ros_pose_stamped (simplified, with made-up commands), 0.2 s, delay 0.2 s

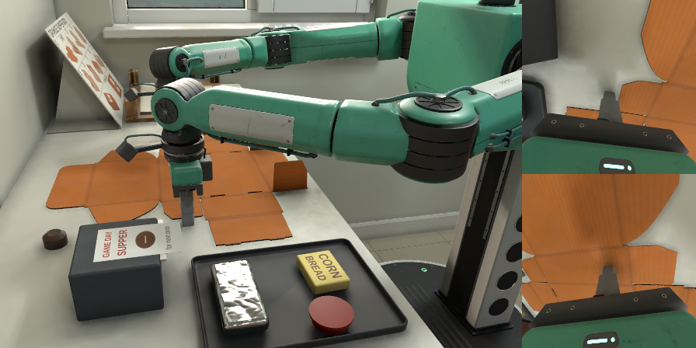R 758 -74 16, 1 27 -96, -1 -96 -27, 0. L 756 198 12, 0 0 -100, 1 -100 0, 0. Base. Camera 795 873 421, -22 -87 -43, -97 23 2
right_pose: {position: {x: 0.7579, y: -0.0736, z: 0.0156}, orientation: {x: -0.991, y: 0.005, z: -0.006, w: 0.135}}
right_gripper: {position: 0.0000}
left_pose: {position: {x: 0.7556, y: 0.1976, z: 0.0120}, orientation: {x: 1.000, y: 0.004, z: -0.002, w: 0.001}}
left_gripper: {position: 0.0000}
base: {forward: 0.0000, left: 0.0000, turn_left: 0.000}

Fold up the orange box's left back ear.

right_pose: {position: {x: 0.7570, y: -0.0738, z: 0.0056}, orientation: {x: -0.991, y: 0.005, z: -0.004, w: 0.134}}
left_pose: {position: {x: 0.7553, y: 0.1857, z: 0.0090}, orientation: {x: 1.000, y: 0.000, z: 0.000, w: 0.000}}
left_gripper: {position: 0.0002}
base: {forward: -0.0001, left: 0.0001, turn_left: 0.000}
